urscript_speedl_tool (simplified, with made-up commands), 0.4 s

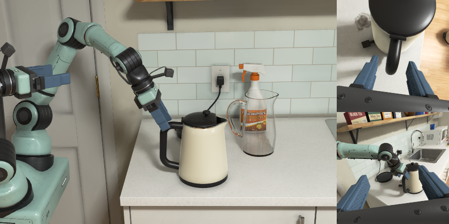R -311 402 1315, 79 7 61, 61 0 -79, 94. L -32 621 1486, 46 89 -3, -7 0 -100, 54. Camera 1722, -1 37 93, 100 4 0

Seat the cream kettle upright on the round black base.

right: speedl(in_tool([0.000, 0.000, 0.000, 0.00, 0.00, 0.00]), a=5)
right: rq_move(0)
left: speedl(in_tool([0.001, 0.001, 0.117, 0.00, -0.01, 0.00]), a=5)
left: rq_move(128)
